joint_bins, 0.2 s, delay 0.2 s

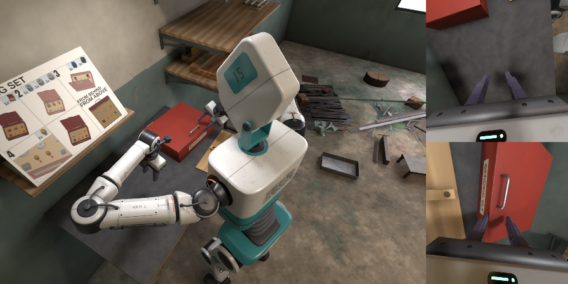R joints 79 53 -86 119 -128 69 -31, 535 -178 116, 56 12 -82, 80 17 57, 51. L joints 113 62 -104 130 -89 86 -11, 391 251 173, 19 4 -98, -96 -20 -20, 50. Torso joints 369. Base. Camera -220 462 1039, 49 -47 -74, -67 -74 3

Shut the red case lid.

128 129 128 128 128 128 128 100 128 128 128 128 128 128 128 99 128 128 128 128
